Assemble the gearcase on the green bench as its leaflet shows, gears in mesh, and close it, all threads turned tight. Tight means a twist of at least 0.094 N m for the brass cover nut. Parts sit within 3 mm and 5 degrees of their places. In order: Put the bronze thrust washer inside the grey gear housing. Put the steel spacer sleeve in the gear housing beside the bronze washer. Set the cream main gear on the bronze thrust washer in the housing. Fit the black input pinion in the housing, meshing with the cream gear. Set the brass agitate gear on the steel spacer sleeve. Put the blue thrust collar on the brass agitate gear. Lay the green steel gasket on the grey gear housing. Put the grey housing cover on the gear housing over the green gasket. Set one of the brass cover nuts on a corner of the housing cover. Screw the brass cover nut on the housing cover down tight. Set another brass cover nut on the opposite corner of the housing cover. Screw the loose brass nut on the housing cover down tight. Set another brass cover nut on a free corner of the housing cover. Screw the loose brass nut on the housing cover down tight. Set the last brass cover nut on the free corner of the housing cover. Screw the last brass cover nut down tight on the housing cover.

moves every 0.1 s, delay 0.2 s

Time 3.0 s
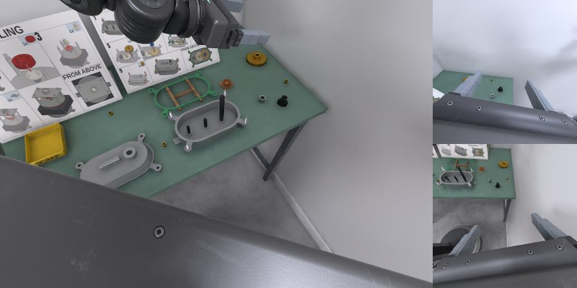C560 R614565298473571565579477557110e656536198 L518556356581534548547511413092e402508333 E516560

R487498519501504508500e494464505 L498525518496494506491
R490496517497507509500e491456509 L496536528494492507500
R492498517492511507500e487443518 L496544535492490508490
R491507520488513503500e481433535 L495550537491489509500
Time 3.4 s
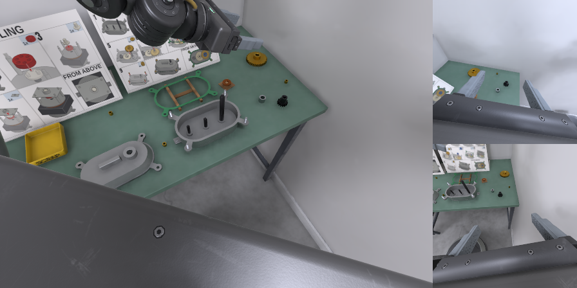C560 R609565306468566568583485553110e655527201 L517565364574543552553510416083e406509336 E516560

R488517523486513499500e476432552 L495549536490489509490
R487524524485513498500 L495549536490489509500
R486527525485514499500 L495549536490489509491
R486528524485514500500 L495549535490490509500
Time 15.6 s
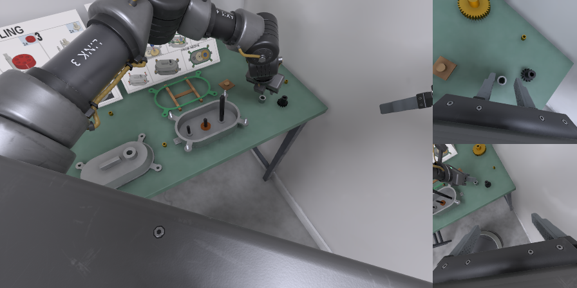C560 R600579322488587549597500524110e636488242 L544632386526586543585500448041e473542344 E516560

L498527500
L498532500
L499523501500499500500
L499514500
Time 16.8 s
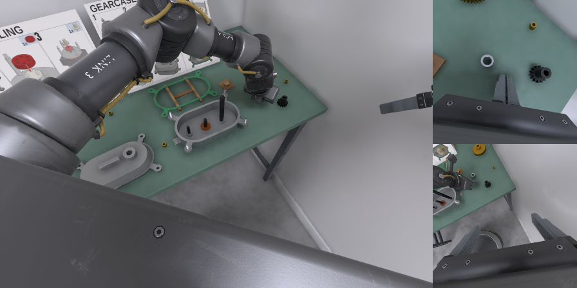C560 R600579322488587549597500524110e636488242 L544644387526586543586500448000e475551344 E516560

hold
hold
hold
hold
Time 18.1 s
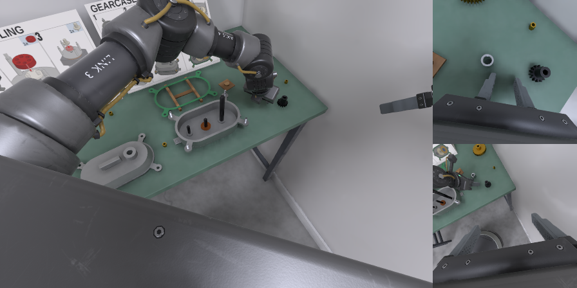C560 R600579322488587549597500524110e636488242 L544644387526586543586500448040e475551344 E516560

L500489500e500489501
L500478500e498481500
L500470500e495477501
L499471499e495478501
L499479500
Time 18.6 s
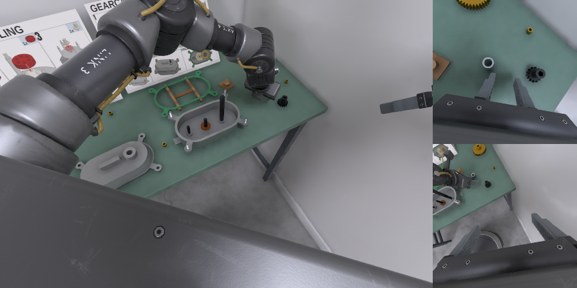C560 R600579322488587549597500524110e636488241 L544637387526586544586500448040e474545344 E516560

L499491500500500500500
hold
L501500500
hold
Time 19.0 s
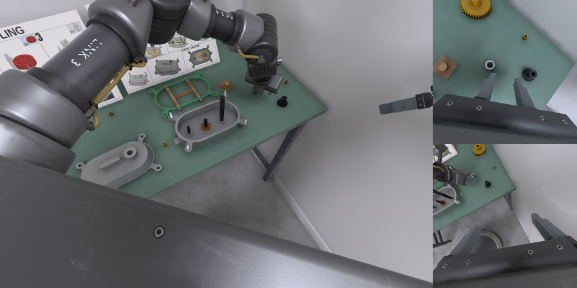C560 R600579322488586549597500524110e637488242 L544632386526586544586500448040e473541344 E516560

L498500505
L493500517
L489500527
L488500532
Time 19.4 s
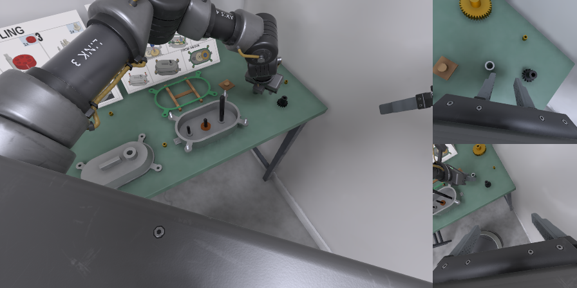C560 R600579322488586549597500524110e636488242 L543632388526586544586500448040e473541344 E516560

L490500526500501499500
L494500515
hold
L500499499501500500500
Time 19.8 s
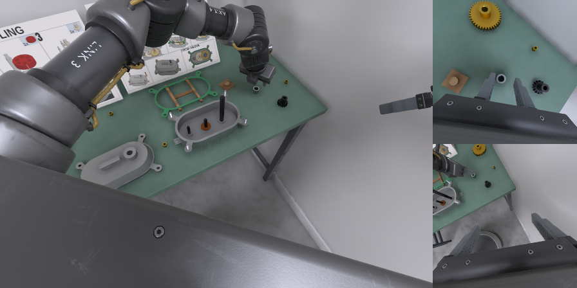C560 R600579322488587549597500524110e636488242 L539632398527586543585500448040e471543345 E516560

L500499499
hold
hold
hold
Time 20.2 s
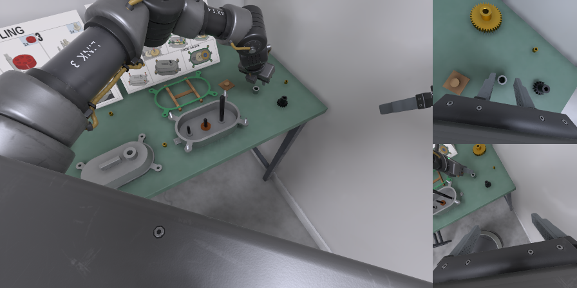C560 R600579322488586549597500524110e636488242 L539632399527586544585500448040e470543345 E516560

hold
L500499500
hold
L500499500
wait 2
L499514500
L499527500
L499532500e503530500
L500524501500499500500
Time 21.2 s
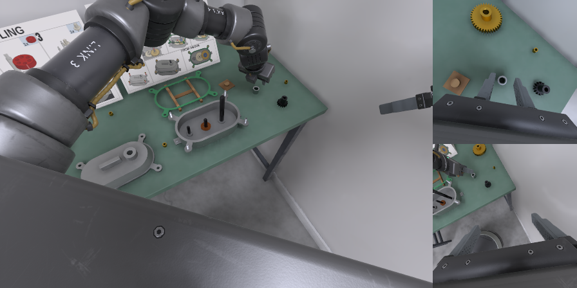C560 R600579322488586549597500524110e636488242 L539633399527586544585500448040e471544345 E516560

L499515500
L500506500
hold
hold
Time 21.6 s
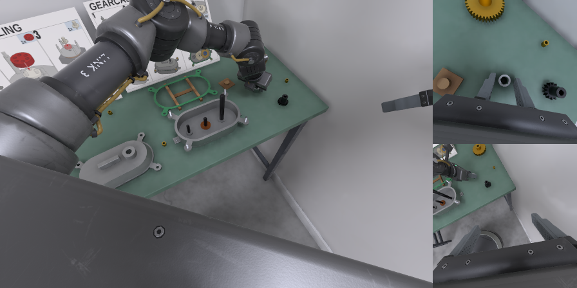C560 R600578322488587549597500524110e636487241 L539641399526586544586500449040e471551345 E516560

hold
L500500500500500500460
hold
hold
hold
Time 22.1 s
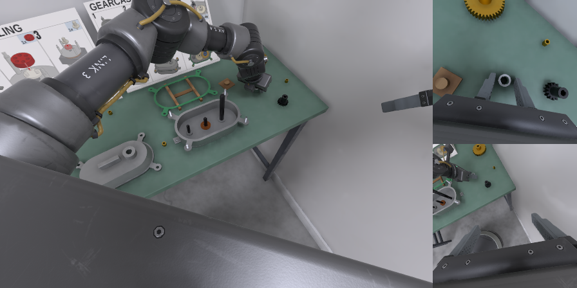C560 R600578322488587549597500524110e636487241 L539642399526586544586500449039e472552345 E516560

hold
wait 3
L500488500
L499475499
L493463494
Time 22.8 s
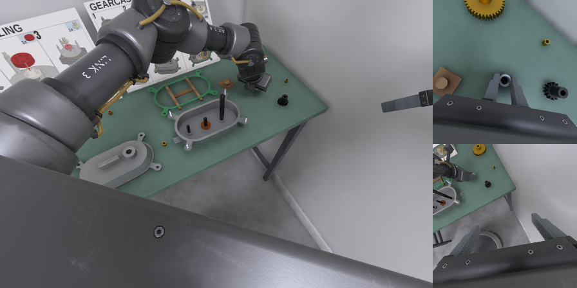C560 R600578322488587549597500524110e636487241 L539642399526586544586500448023e472552345 E516560

L486460485
L479459477
L474462471
L470466467
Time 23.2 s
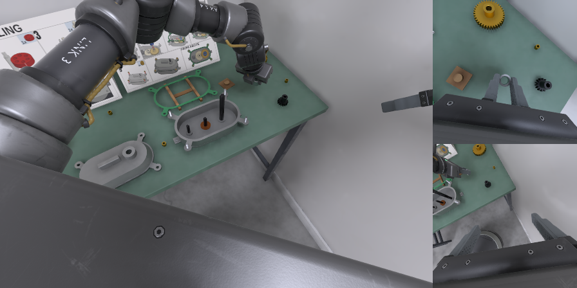C560 R600578322488587549597500524110e636487241 L535628395526586544586500449023e466543347 E516560

L469469465e466468501
L468471464e468467498
L467472464
L465475462
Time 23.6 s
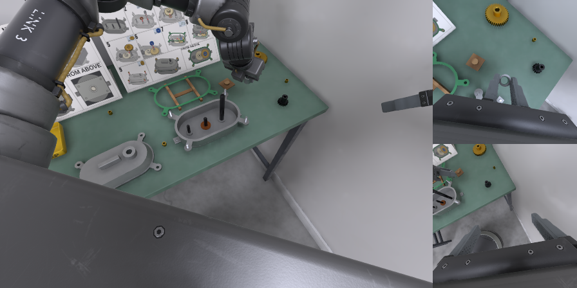C560 R600578322488587549597500524110e636488241 L524615383527585545586500448023e453530348 E516560

L465478462
L465487462
L468496465
L479501476
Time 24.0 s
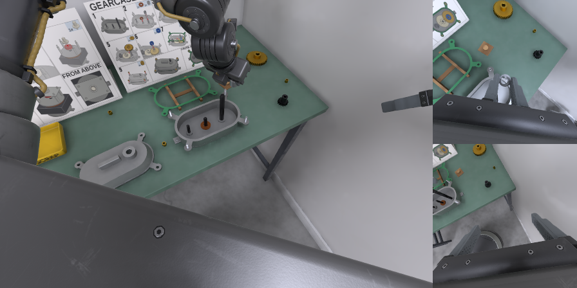C560 R600578322488587549597500524110e636487241 L511605368527585545586500448023e441519346 E516560

L490502489
hold
L500501500
hold
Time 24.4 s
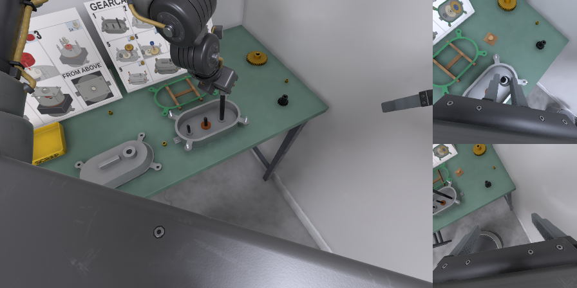C560 R600578322488586549597500524110e636487241 L504605360527586544586500448023e435516345 E516560

L500502500e501499500
L500506501e501502501
L500509502
L500510501
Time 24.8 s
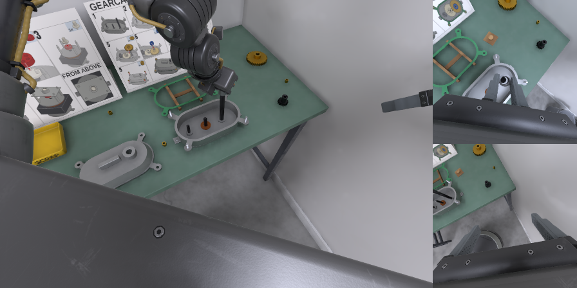C560 R600578322488586549597500524110e636487241 L504606360526586544586500448023e435516345 E516560

L500513501
L500519500
L500527500
L500533500
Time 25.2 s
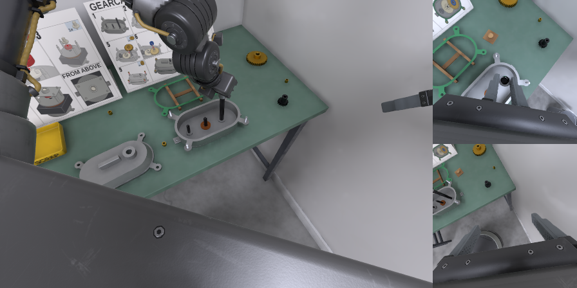C560 R600578322488587549597500524110e636487241 L504611361526586544586500449023e436519346 E516560

L500536500
L500536500e504527505
L500536500
L500536500
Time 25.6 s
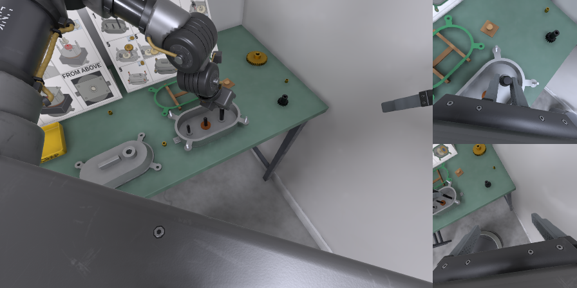C560 R600578322488587549597500524110e636487241 L504625360526586544586500449023e438532349 E516560

L500531500
L500523500
L500514500
hold
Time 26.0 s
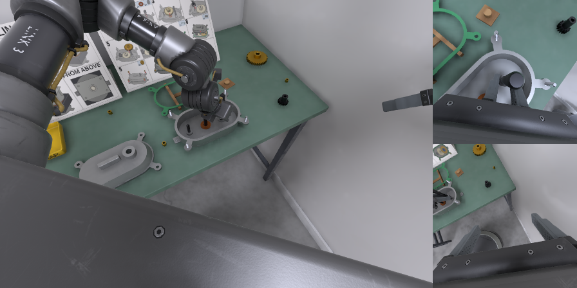C560 R600577322488586549597500524110e636487241 L504636360526586544586500449023e439540350 E516560

hold
hold
hold
L500502500499500500511
hold
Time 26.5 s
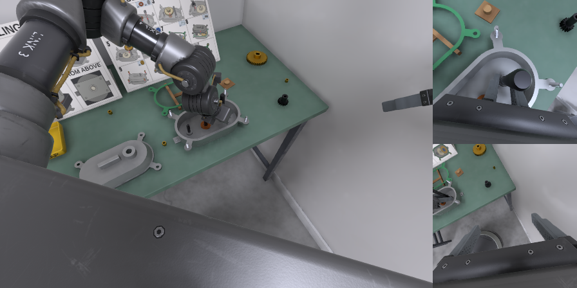C560 R600577322488586549597500524110e636487241 L504638361526586544586500449023e438543351 E516560

hold
hold
hold
hold
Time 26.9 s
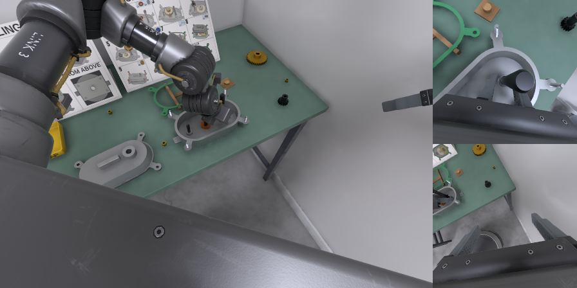C560 R600577322488587549597500524110e636487241 L504639361526586544586500449034e438543350 E516560

hold
R480490495e497492506 L496488494
R461480491e491486509 L493475488
R448472487e486484511 L488463482
R446472486e483488513 L483459480
R447472486e479484513 L474457489500498501500
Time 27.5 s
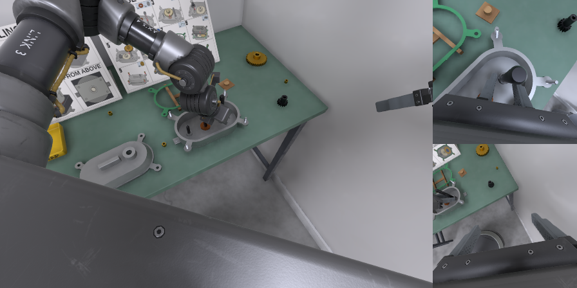C560 R591574320488586549597500524110e633485243 L502634357526586544586500449034e437538350 E516560

R452475488e477483513 L464460502500496501500
R468484493e484489510 L455467513499495501500
Re494497505 L449473519499495500500
R497499500 L447478523499495500500
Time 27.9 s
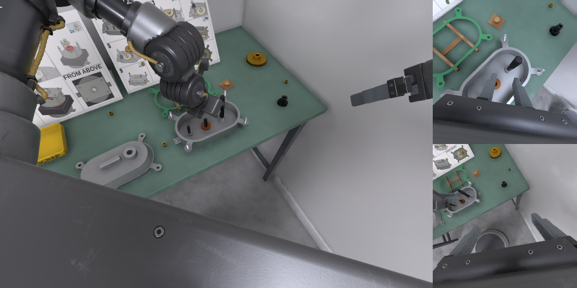C560 R572564315488586549597500523110e625479248 L492618355525586545587500451034e425524347 E516560

L447482524500494501500
L447485525500494501500
L447489524500495501500e442504473
L447499525500495500500e447511473
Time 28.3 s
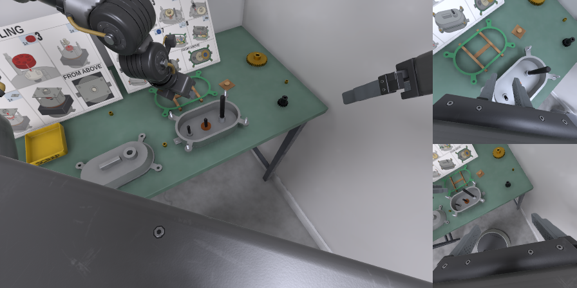C560 R570563315488587549597500524110e625479248 L474610362522586546590500457034e406521340 E516560

L452508523500495500500e457515477
L469509515500496500500
L487505507
hold
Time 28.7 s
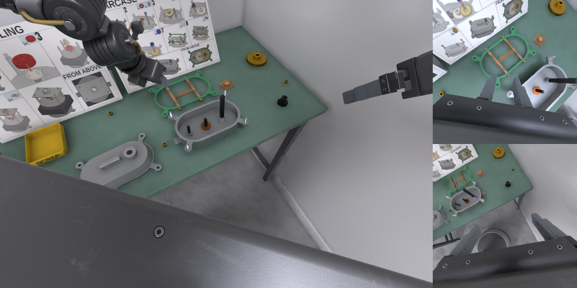C560 R570563315488586549597500524110e626479248 L454609371519586547593500463034e385525330 E516560

hold
hold
hold
R498499500
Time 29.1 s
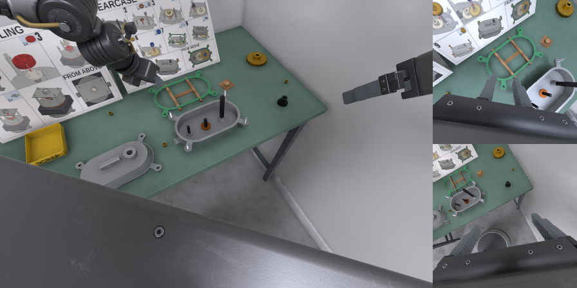C560 R570563315488586549597500524110e625479248 L450611373518586547593500464034e382527329 E516560

R498499500
R499499499
hold
hold
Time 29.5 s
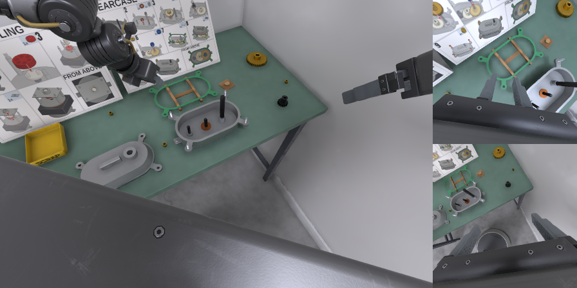C560 R570563315488587549597500524110e625479248 L451611373518586547593500464034e383527329 E516560

hold
hold
R501499500
R503498500500501499500
R507497500501502499500
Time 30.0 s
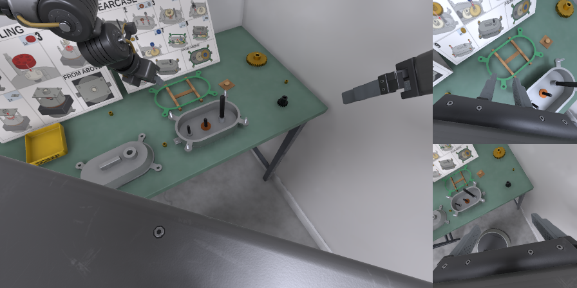C560 R570563314488587549597500524110e625478248 L451611373518586547593500464034e383527329 E516560

R510496499501503499500
R514495499501504499500
R517493498502504499500e502497484
R521491498502505499500e503497479
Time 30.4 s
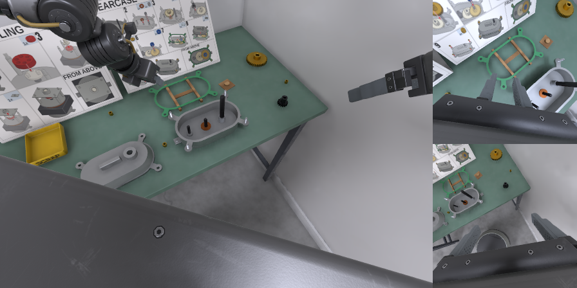C560 R572562314490586550598499521110e626478246 L451611373518586547593500464034e383527329 E516560

R524489496503507499500e503497476
R526488495503508499500e504498475
R529487494503508499500e504498472
R532487492503509499500e504500470
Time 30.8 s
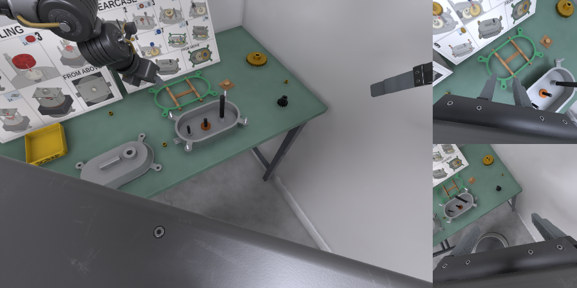C560 R582557313496584554599497512110e628477236 L451611373518586547593500464034e383527329 E516560

R534487490503510499500e505502467
R534487487503510500500e505504465
R535486486503510501500e506506462
R536487483504511502500e506508461
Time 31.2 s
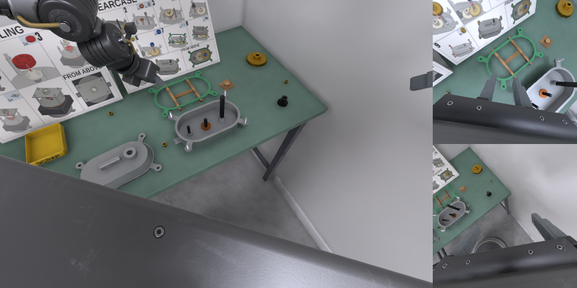C560 R593553310503582557600496501110e629478227 L451611373518586547593500464034e383527329 E516560

R536489481504511502500e506511460
R535491479504511503500e507515461
R533492479503511504500e507517462
R531495478503510506500e507521462 L500499500
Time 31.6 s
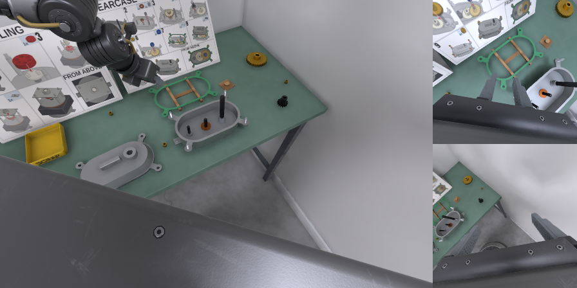C560 R607548304509580560599500487110e632481212 L451611373518586547593500464034e383527329 E516560

R528498478503509507500e508524463
R526501477504509508500e509528464
R523504478504508508500e510531467
R519508480503506509500e510534471
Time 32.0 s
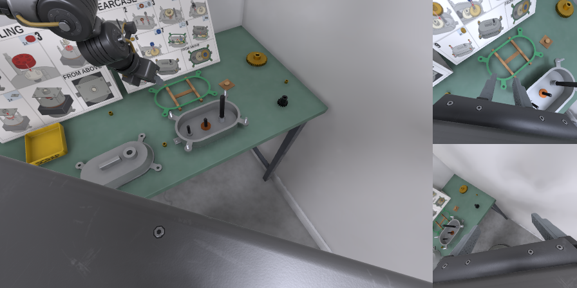C560 R619546295510578562596509474110e636490196 L451610373518586547593500464034e383527329 E516560

R515510483503505510500e510536476
R511512486503504510500e511538480
R506513489502502511500e512538485
R502515492502500511500e513540490
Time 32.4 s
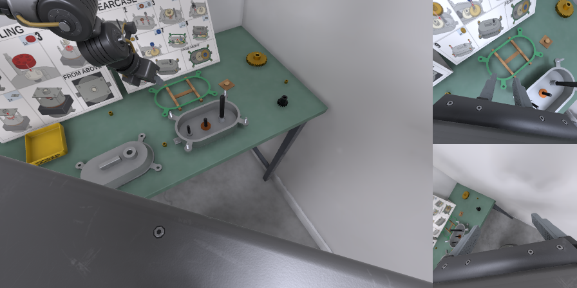C560 R626550288505575566592523467110e640503185 L450610373518586547593500464034e382527329 E516560

R499516495502498511500e513541495
R494516499502496510500e513539500
R490516502501495509500e514537506
R486515505501494509500e513534511
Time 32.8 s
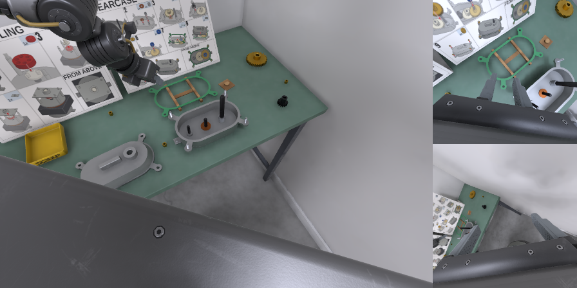C560 R627555285493573568587538469110e645520180 L451610373518586547593500464034e382527329 E516560

R484513507500492508500e514532516
R482511509500491507500e514529519
R480509510500490506500e513526524
R478507511499489504500e513519528
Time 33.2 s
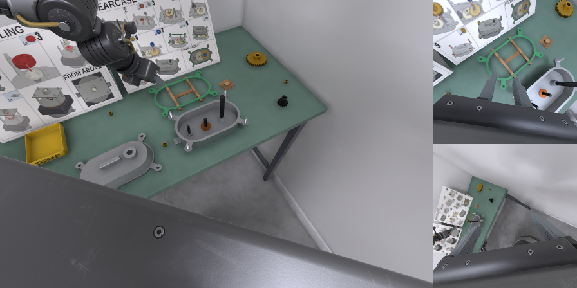C560 R621561287478571567585548477110e650533183 L451610373518586547593500464034e383527329 E516560

R477505511499488503500e512514529
R477503510498488501500e510508531
R478501509498489500500e510504530
R479501508498489499500
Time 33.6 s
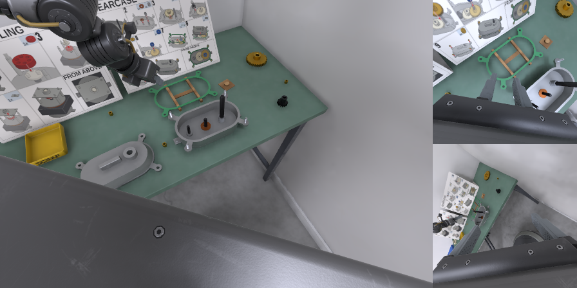C560 R612564292463570561585552491110e656542196 L451611373518586547593500464034e383527329 E516560

R480499507498489498500e505497529
R481499506497489496500e505493529
R484497505497490495500e503486526
R487497503497491494500e501483523
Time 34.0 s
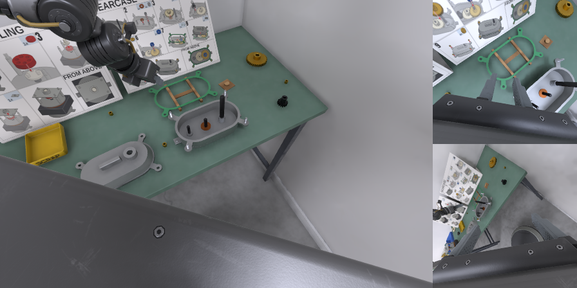C560 R604564294457573553587550502110e659542208 L451611373518586547593500464034e383527329 E516560

R489495502497491493500e500480522
R491496500497493493500e499480518
R493495500497494492500e498477516
R496495499497495492500e496476513
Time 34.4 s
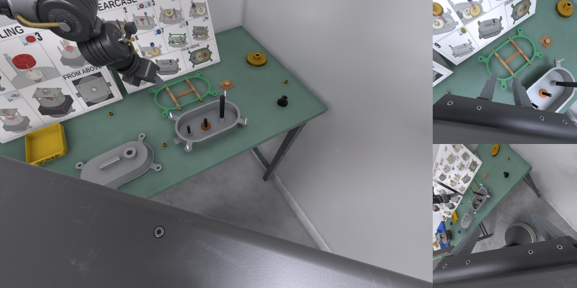C560 R600563295457578546590543510110e659536214 L451611373518586547593500464034e383527329 E516560

R498495498497496492500e495476511
R500495497497497492500e495477508
R501494496497497492500e494476506
R503494496497498492500e494476504
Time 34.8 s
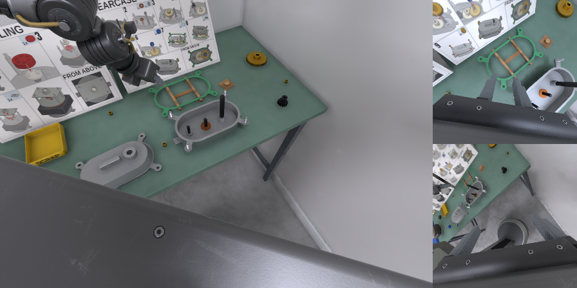C560 R598561295463584540593534514110e658527220 L451610373518586547593500464034e383527329 E516560

R504494496497499493500e493478503
R504495496497499493500e494480501
R505495496498500494500e493482499
R505494496498500494500e494483498
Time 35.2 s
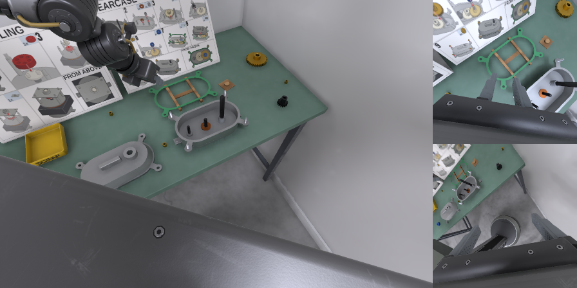C560 R600558293471589536596525515110e655518221 L451611373518586547593500464034e383527329 E516560

R505495495498501495500e494484498
R504495496498501496500e495486498
R504496496499501496500e495489497
R504497497499500497500e496492497
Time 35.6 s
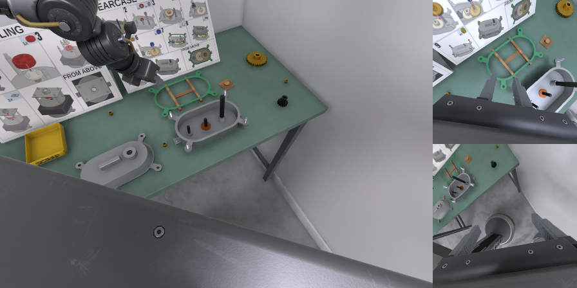C560 R602557292478592534597518514110e653512221 L451610373518586547593500464034e383527329 E516560

R503497497499500497500e497493498
Re498494499
R501499499
hold
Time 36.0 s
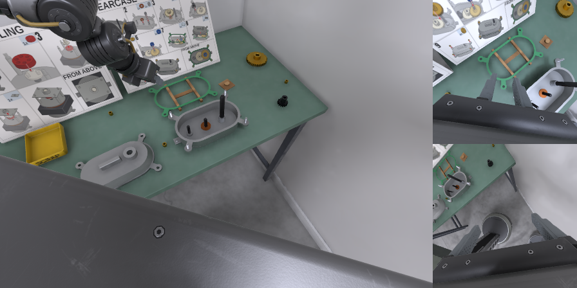C560 R603555291482593533598514514110e651507220 L451610373518586547593500464034e383527329 E516560

hold
hold
hold
R501500500
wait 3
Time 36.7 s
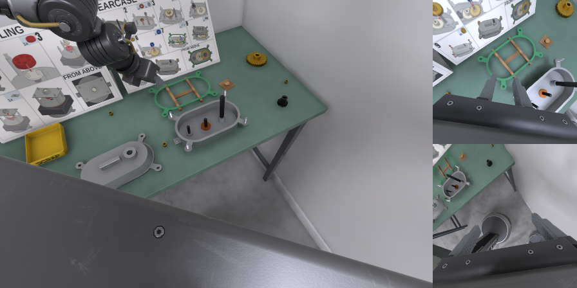C560 R603555291482593532598514514110e651507220 L451611373518586547593500464034e383527329 E516560

R493510519502504498500
R485519539504507497500
R479526552505509496500
R478526555505509496500e484480553
